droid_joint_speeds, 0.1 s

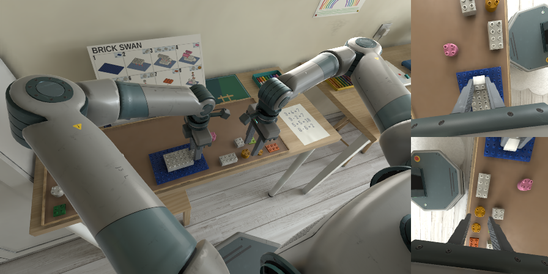R joints 92 38 -97 133 -94 85 15, 446 -153 63, 0 0 -100, 99 -17 0, 45. L joints 103 20 -114 112 93 -66 -9, 530 38 43, 0 0 -100, -99 14 0, 31. Torso joints 578. Camera 167 268 713, 49 -36 -80, -50 -86 8

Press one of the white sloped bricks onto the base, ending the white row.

[0.00, 0.00, 0.00, -0.01, 0.00, 0.00, -0.01, 0.64, -0.08, -0.03, -0.03, -0.06, -0.07, 0.03, 0.00, 0.85, 0.000]
